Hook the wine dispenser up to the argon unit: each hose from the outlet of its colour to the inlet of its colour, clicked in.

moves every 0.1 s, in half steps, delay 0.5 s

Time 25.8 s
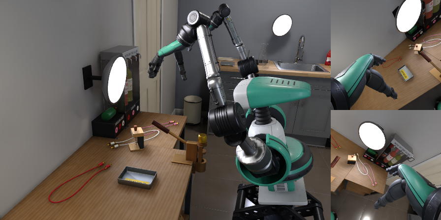C521 R547553601500600501406500534096t515488623i521606624m504606625r487607622l472604602e614576605 L505560487501600500594499465096t515512623i521394624m504394625r487393622l472396602e550581436

hold
L498500503
L489506514499504502500
L472516534497512500500
L451530558494520501500
L430548582494528501500e454522550
L417566602494534501500e445534562
L410586618494540501500e441544571
L409606626497542500500e440556575
R503498500 L411626633500544500500e440570575
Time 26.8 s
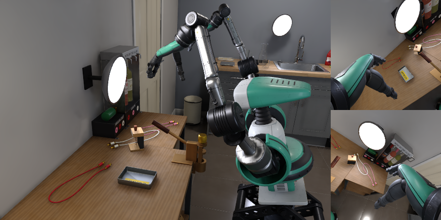C521 R547553601500600501406500534096t515488623i521606624m504606625r487607622l472604602e614576605 L501562491500600498592499460096t515512623i521394624m504394625r487393622l472396602e548582440

L416640632503542500500e447580573
L431648626503540500500e455582572
L445652614506536499500e461584564
L458644601506532499500e474580558
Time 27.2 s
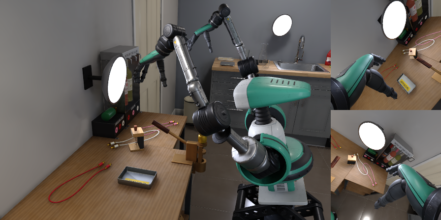C521 R547553601500600501406500534096t515488623i521606624m504606625r487607622l472604602e614576605 L485577512499600494579497439096t515512623i521394624m504394625r487393622l472396602e536590455

L471628584506526499500e483572545
L483604565506520499500e489560537
R501498498 L492574544506512499500e493546522
L497540523
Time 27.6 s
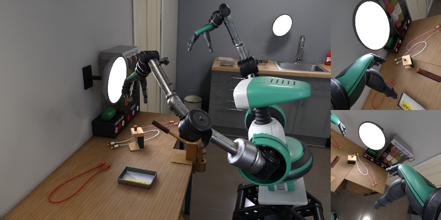C521 R547553601500600501406500534096t515488623i521606624m504606625r487607622l472604602e614576605 L469606539499600495558496419096t515512623i521394624m504394625r487393622l472396602e527606470

L500514507502502501500
hold
hold
hold
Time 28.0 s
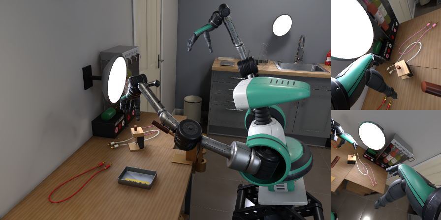C521 R547553601500600501406500534096t515488623i521606624m504606625r487607622l472604602e614576605 L464631555500600499543499410096t515512623i521394624m504394625r487393622l472396602e524618478

hold
hold
L501498498
hold
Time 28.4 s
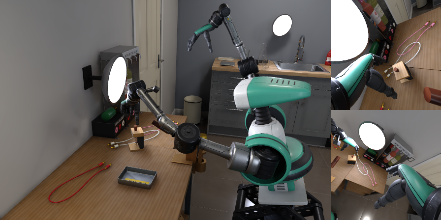C521 R547553601500600501406500534096t515488623i521606624m504606625r487607622l472604602e614576605 L463634557500600500542500409096t515512623i521394624m504394625r487393622l472396602e524619479

hold
R496500502 L503504502501502498500
R492500504 L506510505501506498500
R488500503 L512520511500512500500
R488500503 L516526515500516500500
L518526516500514500500
R499500502 L513522513500512500500
R500500500 L508510506
L503504502
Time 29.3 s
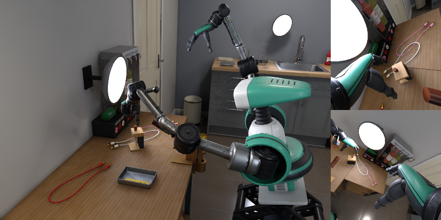C521 R546553602500600501406500534096t515488623i521606624m504606625r487607622l472604602e613576604 L464635557500600500539500408096t515512623i521394624m504394625r487393622l472396602e524621478

hold
hold
L501510506t500498501i500502501m500503500r500503500l500502501
L499522514t500496501i500505501m500505500r500505500l500503502
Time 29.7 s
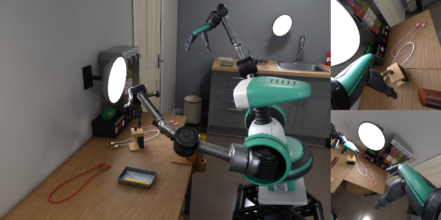C521 R545553602500600501406500534096t515488623i521606624m504606625r487607622l472604602e612576604 L467640560500600500530500405096t515512623i521394624m504394625r487393622l472396602e523624479

L499540522m500505500r500505500
L496548525t500494501i500502501m500501500l500502501
L497552518t500498500m500501500
L498546509i500501500m500501500
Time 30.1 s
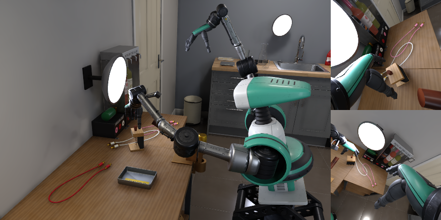C521 R545553602500600501406500534096t515488623i521606624m504606625r487607622l472604602e612576604 L467641560500600500530500405096t515512623i521394624m504394625r487393622l472396602e523624479

L502536501
L501524498
L501512498
L500504500
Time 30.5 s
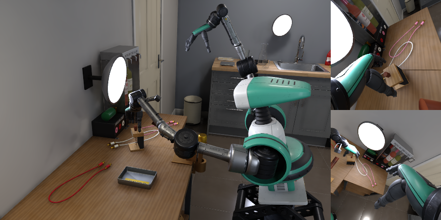C521 R545554602500600501406500534096t515488623i521606624m504606625r487607622l472604602e612576604 L467649565500600500530500405092t515506625i521399626m504398625r488399622l472399604e523628482

hold
hold
Lt500496500i500503500m500503500r500503500l500498499
Lt500494500i500505500m500505500r500505500l500499500
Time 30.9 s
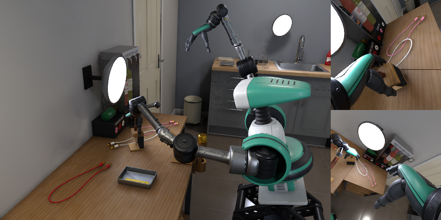C521 R545553602500600501406500534096t515488623i521606624m504606625r487607622l472604602e612576604 L467656565500600500530500405091t515506624i521400625m504399625r488399622l472400604e523632480

Lt500494500m500505500r500505500
Lt500494500i500504500m500505500r500505500l500502501
Lt499494500i500504500m500505500r500505500l500504502
Lt499494500i500505500m500505500r500505500l500505502
Lt500498500i500504500m500505500r500505500l500505502
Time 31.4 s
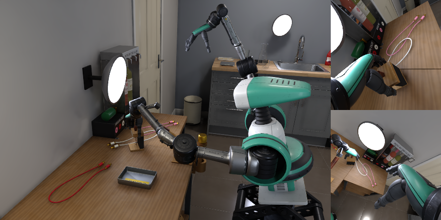C521 R545553602500600501406500534096t515488623i521606624m504606625r487607622l472604602e612576604 L467656565500600500530500405085t515502624i521403626m504402625r488402622l472398604e523632480

Lt500500501i500505500m500505500r500505500l500505502
Li500505500m500505500r500505500l500506501
Li500505500m500499500r500501500l500505500
Lt501488500i500503500m500501500r500501500l500503500
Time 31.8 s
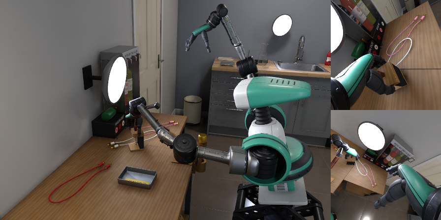C521 R545553602500600501406500534096t515488623i521606624m504606625r487607622l472604602e612576604 L467656565500600500530500405072t515496624i521409625m504409625r488408621l472404607e523632480

Lt501476498i500507500m500505499r500502500l499499499
Lt502468496i500513499m500508499r500504500l499497498
L500494500i500515499l499496498
L500486500t501470496i500517499m500510499l499498498
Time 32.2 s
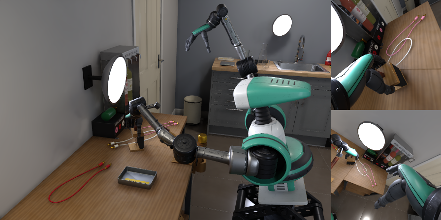C521 R545554602500600501406500534096t515488623i521606624m504606625r487607622l472604602e612576604 L467656565500600500530500405070t515498625i521413625m504412625r488413621l473416610e523632480

L502476497t500471496
L504470491
L509472472
L513480450e488504440
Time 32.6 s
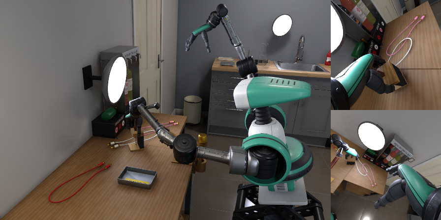C521 R545553602500600501406500534096t515488623i521606624m504606625r487607622l472604602e612576604 L467656565500600500530500405066t516493625i521412625m504412625r487412621l474418611e523632480

L519490426e486514413
L521496413e489520406
L523498407e497524402
L523498407e503522407
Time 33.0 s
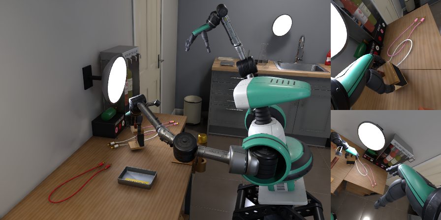C521 R545553602500600501406500534096t515488623i521606624m504606625r487607622l472604602e612576604 L467651563500600500530500405066t516494625i521412625m504412625r487412621l473416609e522630478

L525498408t499471496r501505500e509518409
L524500413e514514415
L519506426
L514512445
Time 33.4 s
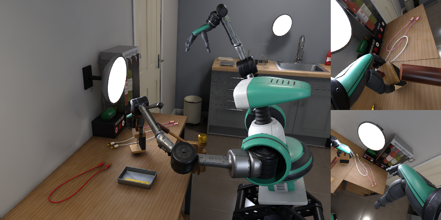C521 R545554602500600501406500534096t515488623i521606624m504606625r487607622l472604602e612576604 L471650547500600500530500405066t516494625i521412625m504412625r487412621l473416609e520634460

L510518470
L504522488
L501518498
L500514500
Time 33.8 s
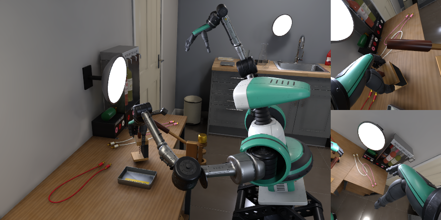C521 R545553602500600501406500534096t515488623i521606624m504606625r487607622l472604602e612576604 L476651529500600500530500405066t515494625i521413625m504412625r488412621l473416609e523638442

L500506500
L500502500
hold
hold
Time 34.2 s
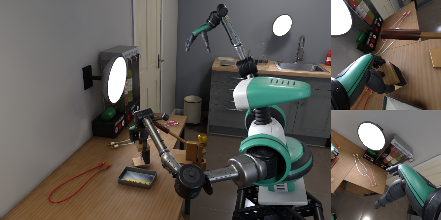C521 R545554602500600501406500534096t515488623i521606624m504606625r487607622l472604602e612576604 L477655525500600500530500405066t515494625i521413625m504412625r488412621l473416609e524640438

hold
L500502500t499477498i500513500m501507500r500504500
Lt500492500i500504500m500503500r500501500
Lt500501500i500499500m500499500r500499500
Lt500501500i500498500m500498500r500498500l500498500
Lt500501500i500498500m500498500r500498500l500497500
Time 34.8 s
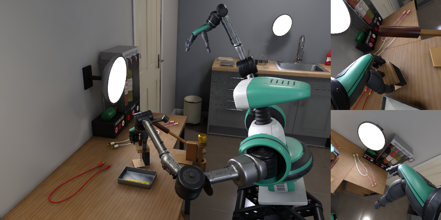C521 R545553602500600501406500534096t515488623i521606624m504606625r487607622l472604602e612576604 L477656525500600500530500405066t515494625i521413625m504412625r488412621l473416609e524641438

Lt500501500i500497500m500497500r500497500
Lt500505500i500495500m500495500r500495500l501496500
Lt500510500i500490500m500490500r500490500l500489497
Ll500490496
Ll499492496
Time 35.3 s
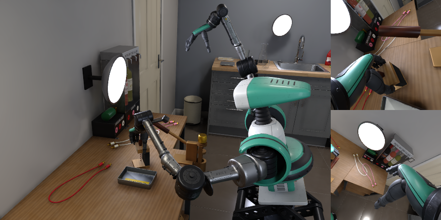C521 R545553602500600501406500534096t515488623i521606624m504606625r487607622l472604602e612576604 L477657525500600500530500405071t515497624i521411625m504411625r488410621l473415609e524641438

L502496501
L503490500
L501480498
L500464500
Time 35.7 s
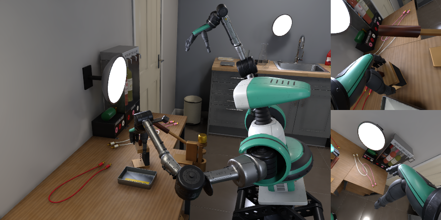C521 R545553602500600501406500534096t515488623i521606624m504606625r487607622l472604602e612576604 L477657526500600500530500405087t515505625i521402625m504402625r488402622l473405607e524641438

L502452501
L502444501
L500444500
L500456500500502500500
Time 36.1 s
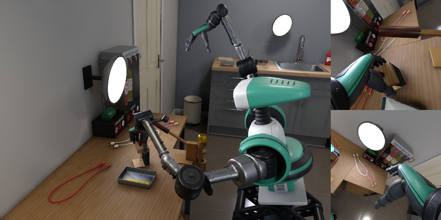C521 R545553602500600501406500534096t515488623i521606624m504606625r487607622l472604602e612576604 L477656526500600500530500405092t515507624i521400625m504400625r488400622l473403606e524640438

L502472501
hold
hold
L501500498
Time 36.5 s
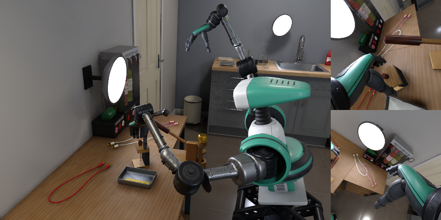C521 R545553602500600501406500534096t515488623i521606624m504606625r487607622l472604602e612576604 L477646526500600500530500405092t515507624i521400625m504400625r488400622l473403606e523636441

hold
hold
L500498500i499499500m500506500r500501500
Lt500502500i497497500m500528493r500518499l500503501
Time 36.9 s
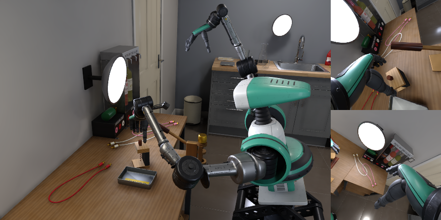C521 R545553602500600501406500534096t515488623i521606624m504606625r487607622l472604602e612576604 L477641526500600500529500404092t515507624i521400625m504400625r488400622l473403606e523634443

Lt500504499i495496499m501550472r501548484l503533501
Lt500504499i495496499m502545457r502555459l506555481
Lm502524463r502535448l505547457
Lr501511464l502521458
Lm500502493
Lm500500495l501500493
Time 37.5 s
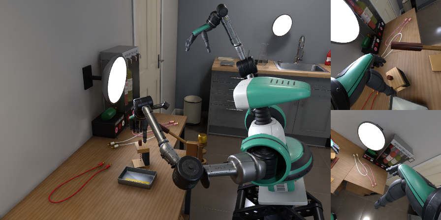C521 R545553602500600501406500534096t515488623i521606624m504606625r487607622l472604602e612576604 L477641526500600500529500404084t515509624i519397625m504421621r488413621l473408608e523634443

L503500500t500498501i500503501l501499495
L512498491501498498500t500493501i500508501
R499498502 L526496479502496494500t500488501i500512501l500499497
R496498502 L549494462504494488500t500487501i500509500e517502448
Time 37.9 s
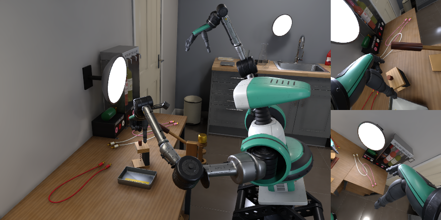C521 R545553602500600501406500534096t515488623i521606624m504606625r487607622l472604602e612576604 L477641526500600500529500404070t515512623i515396624m506456579r490460568l478462567e523634443

R494500501 L569492449507492485500i500505497e525506434
R492500501 L583490438506492482500i500507490e535510421
R493498502 L591488434507490480500t500499497i501511482
R492500504 L588490434507490480500t500495493i501510485
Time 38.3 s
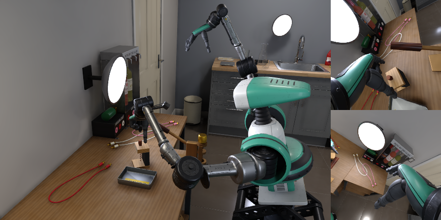C521 R545554602500600501406500534096t515488623i521606624m504606625r487607622l472604602e612576604 L478641525501600501530500405063t515508624i515403626m506456575r490460567l479461560e523635440

R493498502 L581490441507492480500t501490485i501509492
R495500504 L561494456505494484500t501490484i501510498
R496500502 L540496470501496488500t501490489i501505500
L521496486t501490495i501505500
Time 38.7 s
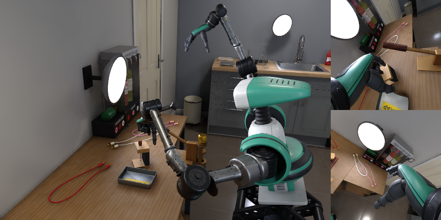C521 R543553603500600501406500534096t515488623i521606624m504606625r487607622l472604602e611575603 L493639514511599505535501406045t515496625i515416620m506456575r490460567l478461560e530636425

L508498496500500497500t501490498i501504500
Lt499500499i500502499r500500499
Lt500497499i501506498m500500497r500500497l501500498
Lt500501500i500501500m500501500r501500500l501500500
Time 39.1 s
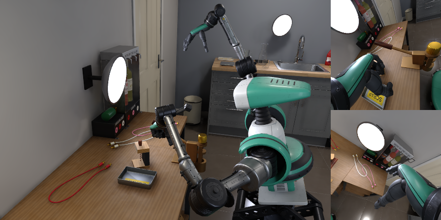C521 R542553603500600501406500534096t515488623i521606624m504606625r487607622l472604602e610575602 L508638504522597511541501409027t516485609i517429608m506456575r490460567l478461560e538637413

Lt501497500m500500501r500500501
R503498500 Lt500499500i499500500m500500501r500500501l500500501
Lt501493498i501506497m500500498r500500498l500500499
Lt500499500i500499500m501500500r500499500l500501500
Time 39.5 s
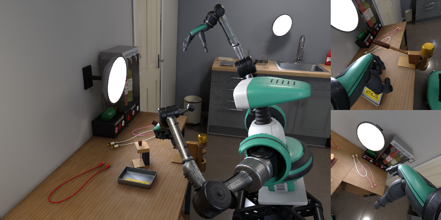C521 R541554604500600501406500534096t515488623i521606624m504606625r487607622l472604602e610575602 L509637503523597510541500409017t517477606i518433607m506456574r490460566l478461559e539637413

Lt500497500i500501500m500500501r500499500l501500500
Lt500501501i499497502r500500501l500500501
hold
B500498500
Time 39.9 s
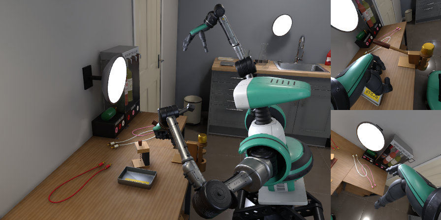C521 R542553603500600501406500534096t515488623i521606624m504606625r487607622l472604602e610575602 L509637503523597510541500409011t517473605i518436606m506457573r490460566l479461559e539637413

Li500499500 B501494502
B502487503
B503479505
B504471507
B505465509
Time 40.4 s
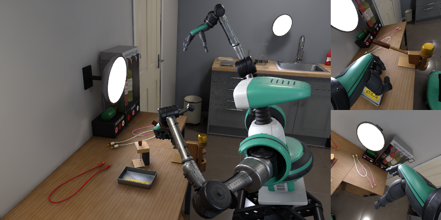C521 R542553603500600501406500534096t515488623i521606624m504606625r487607622l472604602e610575602 L509637503523597510541500409011t517472606i517435608m506457574r490460566l479461560e539637413

B506458510
B506452512
B507447514
B508442515
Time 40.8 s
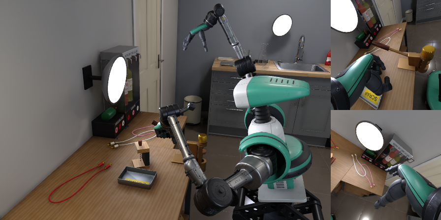C521 R542553609500600501405500533096t515488623i521606624m504606625r487607622l472604602e610575610 L511637508523597511542500409012t517472606i518434608m506457574r490460566l479461560e542637419

B509437515
B510433516
B511430517
B511427519
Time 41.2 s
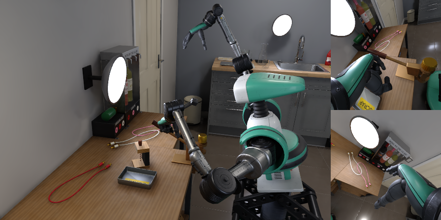C521 R543553625500600501404500530096t515488623i521606624m504606625r487607622l472604602e611575627 L515637523523597512545500411012t517472606i518434608m506457574r490460566l479461560e549637435

B511425519
B511424519
B511424519
B511424519
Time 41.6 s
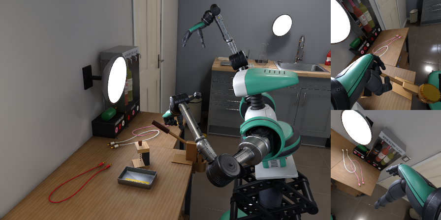C521 R543553648500600501403500525096t515488623i521606624m504606625r487607622l472604602e611575653 L520637544522597513549500413012t517472606i518434608m506457574r490460566l479461560e557637457

B511425519
B511427518
B510429518
B509432517
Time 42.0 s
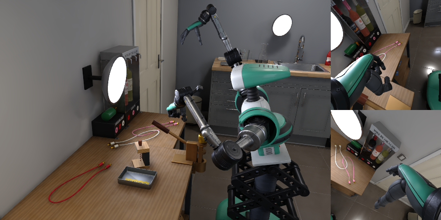C521 R541553673500600501402500520096t515488623i521606624m504606625r487607622l472604602e609575682 L524637569522597514554500416012t517472606i518434608m506457574r490460566l479461560e566637484

B509436516
B509441514
B508445513
B507451513
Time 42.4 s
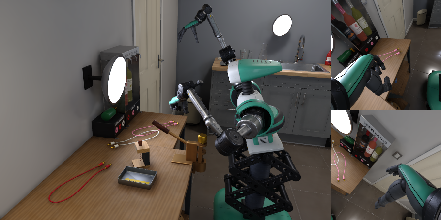C521 R538553698500600501401500515096t515488623i521606624m504606625r487607622l472604602e606575710 L527637593521597515558500419012t517472606i518434608m506457574r490460566l479461560e573637510

B506457511
B505463509
B504470507
B503477506
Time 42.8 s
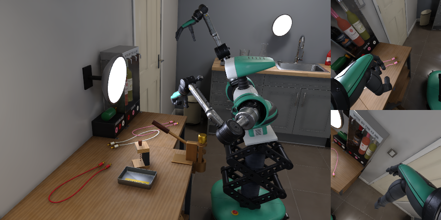C521 R535553719500600501401500510096t515488623i521606624m504606625r487607622l472604602e602575733 L528637613520597516562500421012t517472606i518434608m506457574r490460566l479461560e578637532

B502485504
B501492502
hold
hold
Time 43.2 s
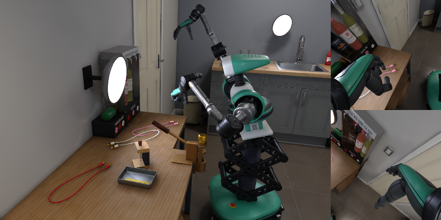C521 R533553731500600501400500508096t515488623i521606624m504606625r487607622l472604602e599575748 L529637626520597516564500423012t517472606i518434608m506457574r490460566l479461560e581637546

hold
hold
hold
hold
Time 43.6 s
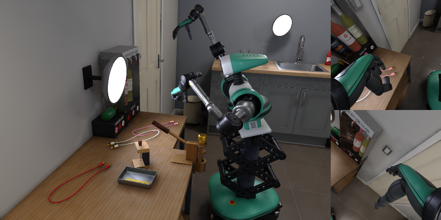C521 R532553735500600501400500507096t515488623i521606624m504606625r487607622l472604602e598575752 L529637629520597516564500424012t517472606i518434608m506457574r490460566l479461560e582637550

hold
L500502500
L492516504
L481538508501498498500
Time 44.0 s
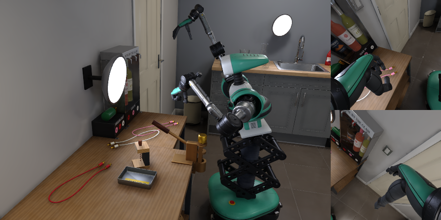C521 R532553734500600501400500507096t515488623i521606624m504606625r487607622l472604602e598575752 L529637629520597516564500424012t517472606i518434608m506457574r490460566l479461560e582637550

L466570515504496495500
L453596519505496494500
L446612522505496496500
L447610523505496496500
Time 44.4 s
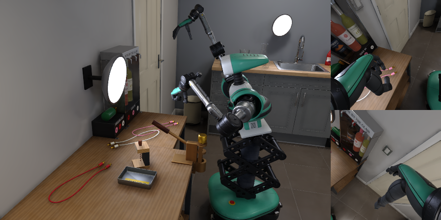C521 R532553734500600501400500507096t515488623i521606624m504606625r487607622l472604602e598575752 L528638629520597516564500424012t517472606i518434608m506457574r490460566l479461560e582637550

L461586518504496498500
L473556512504496498500
L486526505
L496508502
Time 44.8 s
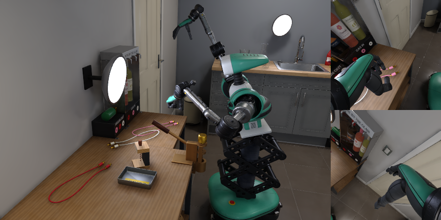C521 R532553734500600501400500507096t515488623i521606624m504606625r487607622l472604602e598575752 L520656633523595520566500425012t517472606i518434608m506457574r490460566l479461560e580643552

L500500500499500502500
hold
L503502502t500498500i500502500e501494498
L512516511500502500500t500497499i500503499m500500499r500500499l500500499e502498497
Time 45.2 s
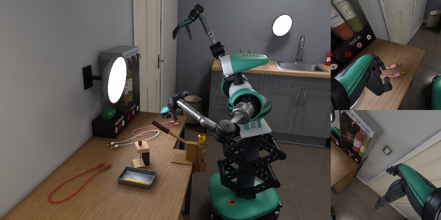C521 R532553734500600501400500507096t515488623i521606624m504606625r487607622l472604602e598575752 L514669635524594523568500427012t517472606i518434608m506457574r490460566l479461560e578648554

L520534520499506502500t500498500i500502500m500499500r499500500l501500500e504506498
L523548523t500497499i500504499m500500499r500500499l500500499e506514499
L521546519499504502500t501491497i502509496m500500497r500500497l500499498e508512499
L517538508t500499500i500501500m500500501r501500500l501500500e511508496
L513526500500502500500t500503502i499497502r500500501l501500501
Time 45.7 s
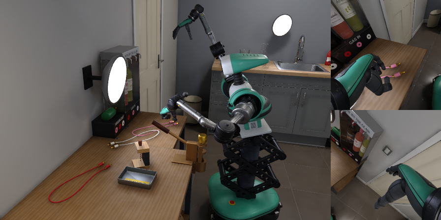C521 R532553734500600501400500507096t515488623i521606624m504606625r487607622l472604602e598575752 L514670636524595522568500426010t517471606i518435608m506457574r490460566l478461560e579648553

L509516492t499506503r500500502
L507512490t500503501l500500501
Li500499500
hold
